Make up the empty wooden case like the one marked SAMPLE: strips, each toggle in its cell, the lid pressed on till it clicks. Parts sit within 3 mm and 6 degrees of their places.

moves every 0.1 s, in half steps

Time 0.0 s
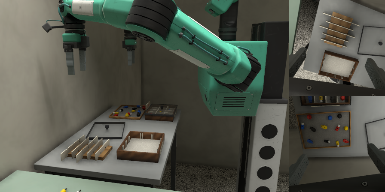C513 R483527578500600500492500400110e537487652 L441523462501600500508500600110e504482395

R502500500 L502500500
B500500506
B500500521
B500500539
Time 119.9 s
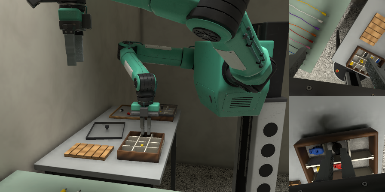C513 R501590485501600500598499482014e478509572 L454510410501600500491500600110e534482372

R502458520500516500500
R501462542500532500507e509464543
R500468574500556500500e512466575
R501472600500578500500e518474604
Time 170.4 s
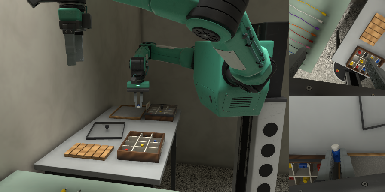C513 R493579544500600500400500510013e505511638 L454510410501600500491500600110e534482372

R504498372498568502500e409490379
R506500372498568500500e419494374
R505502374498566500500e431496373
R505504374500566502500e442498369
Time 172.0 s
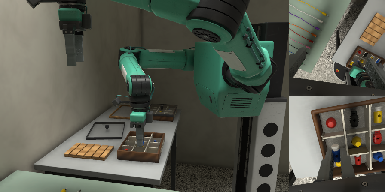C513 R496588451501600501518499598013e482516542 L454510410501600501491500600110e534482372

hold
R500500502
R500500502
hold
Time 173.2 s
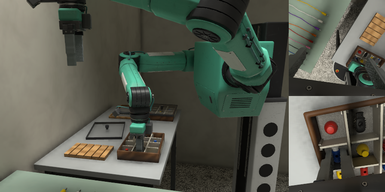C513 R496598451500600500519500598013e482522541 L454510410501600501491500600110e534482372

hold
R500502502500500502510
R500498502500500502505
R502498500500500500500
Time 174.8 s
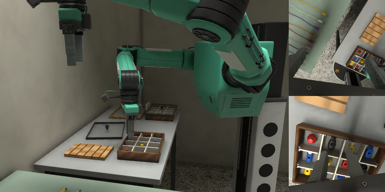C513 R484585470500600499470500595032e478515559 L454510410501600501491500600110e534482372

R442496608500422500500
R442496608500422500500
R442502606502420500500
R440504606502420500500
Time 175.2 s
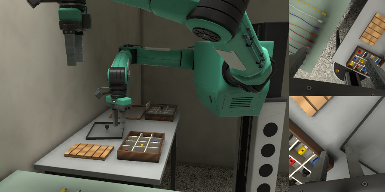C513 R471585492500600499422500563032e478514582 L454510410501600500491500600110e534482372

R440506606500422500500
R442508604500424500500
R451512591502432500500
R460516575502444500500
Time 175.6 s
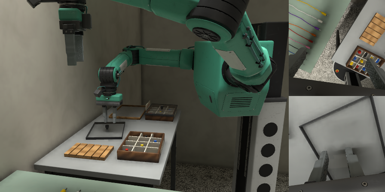C513 R459587513500600499401500516032e482516600 L454510410501600500491500600110e534482372

R472520554502460500500
R481520535502474500500
R491512515500486500500
hold
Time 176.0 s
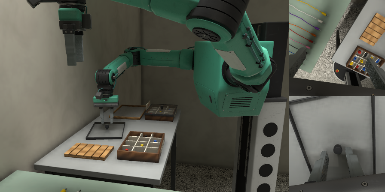C513 R456590519500600499400500499032e484518606 L454510410501600500491500600110e534482372

hold
hold
R500512502
R500526502
R500532502
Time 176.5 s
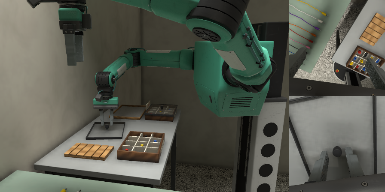C513 R455593519500600500400500499032e484519606 L454510410501600500491500600110e534482372

R502530500
R502522500
R502512500
hold
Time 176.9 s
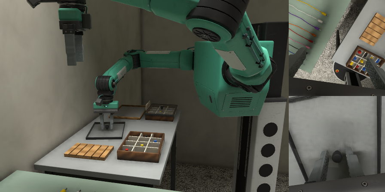C513 R455597519500600499400500499032e484522605 L454510410501600500491500600110e534482372

R502502500500500500468
hold
hold
hold
R502498502
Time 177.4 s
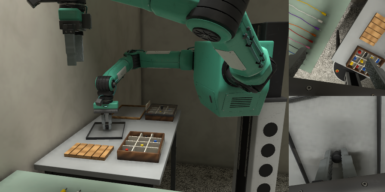C513 R455597519500600499400500499017e484522605 L454510410501600500491500600110e534482372

R502484502e500486500 Le498498502
R502468500
R502454500
R504448498
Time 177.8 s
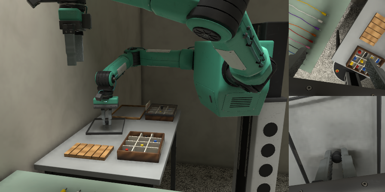C513 R456590519500600500400500499017e484519606 L454510410501600500491500600110e535481372

R511450489500502500500
R522460474
R542470451500506500500
R557476432500508500500
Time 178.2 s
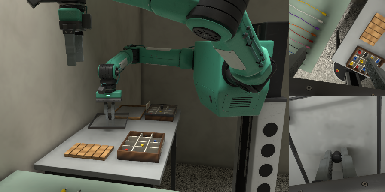C513 R462583512500600500400500503017e483514603 L454510410501600500491500600110e535481372

R570482419500508500500
R577488410500510500500e482484424
R579494406498510500500
R581498406498510498500
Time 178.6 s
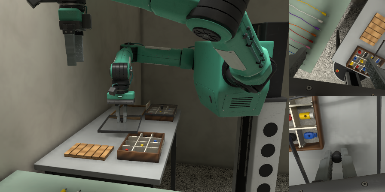C513 R478581492500600499400500510017e479512587 L454510410501600500491500600110e535482372

R581502408498510498500
R577506411498510498500
R568512421496510500500
R557516434496508500500
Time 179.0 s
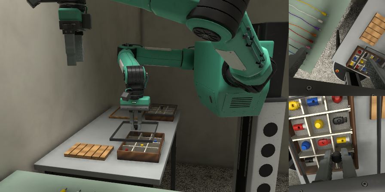C513 R493583474501600498402502517017e478513568 L454510410501600501491500600110e534482372

R542518453496506498500
R526520472
R513514489
hold
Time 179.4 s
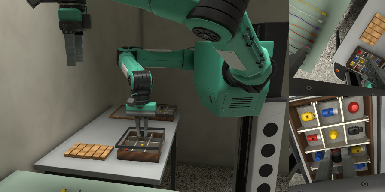C513 R498586469502600497402503519017e478516560 L454510410501600500491500600110e534482372

hold
R502498502
hold
hold
hold
R502500504
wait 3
R500502500
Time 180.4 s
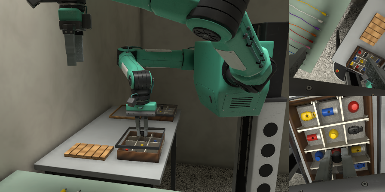C513 R498586469502600497402503519017e478516561 L454510410501600501491500600110e535482372

R500506500
R502508502
R502508500
R504504496
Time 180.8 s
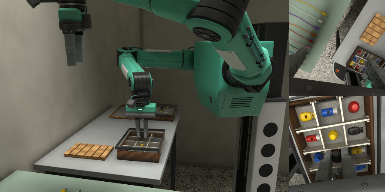C513 R497588469503600497402503519017e478517560 L454510410501600501491500600110e535482372

R507502492
R506502494502500502500
R504504498504500504500
R502506502504500502500
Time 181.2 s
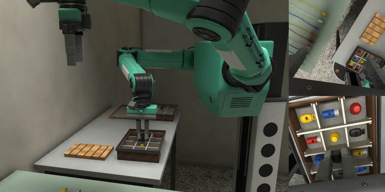C513 R498588468501600498402501519017e478517558 L454510410501600500491500600110e535482372

R502508504
hold
R500502502500500502500
hold
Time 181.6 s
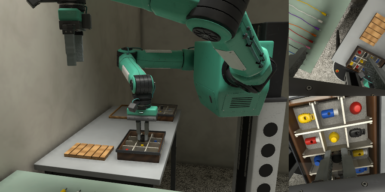C513 R498590468501600499402501519017e478517557 L454510410501600500491500600110e535482372

hold
R502506502
R502512502
R502518502
R502522502
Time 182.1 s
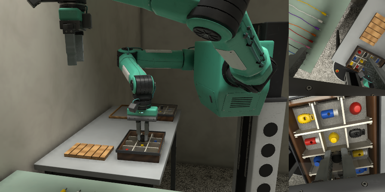C513 R498590468500600499402500519017e478517557 L454510410500600500491500600110e535481372

R502522502
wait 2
R502512502
R502502502500500500513
R502500502
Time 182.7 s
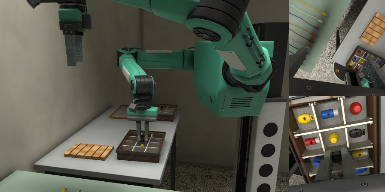C513 R498590468500600499402500519018e478517557 L454510410501600500491500600110e534482372

hold
hold
R502498502500500500530
R502494502
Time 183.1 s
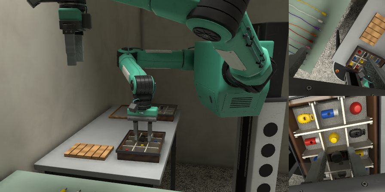C513 R498590468500600499402500519051e478517557 L454510410501600500491500600110e535482372

R502486502
R502468502
R504446500
R512422499
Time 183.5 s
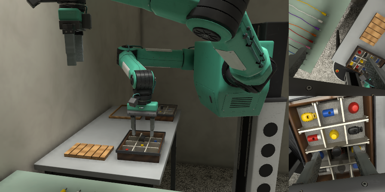C513 R498583468500600499402500519060e478514558 L454510410501600501491500600110e535482372

R522404498e506444498
R536406495e509444491
R547422491e511450483
R549450492
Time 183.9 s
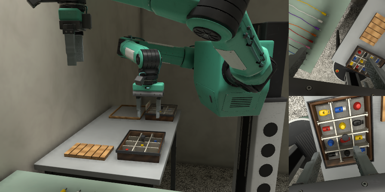C513 R505565467500600499402500519060e480502556 L454510410501600500491500600110e535482372

R541472493
R526490496
hold
hold
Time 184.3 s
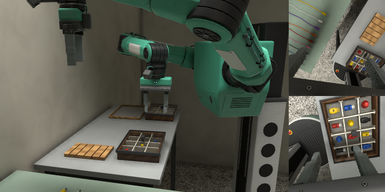C513 R510561466500600500402500519060e481500554 L454510410501600501491500600110e534482372

hold
hold
R502500502
hold
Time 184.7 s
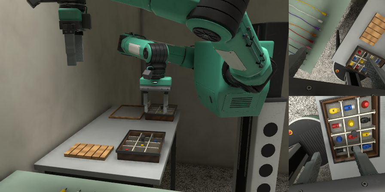C513 R510561466500600500402500519060e481500554 L454510410501600501491500600110e534482372

hold
hold
hold
hold
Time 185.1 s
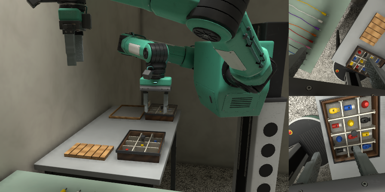C513 R510561466500600500402500519060e481500554 L454510410501600501491500600110e534482372

done
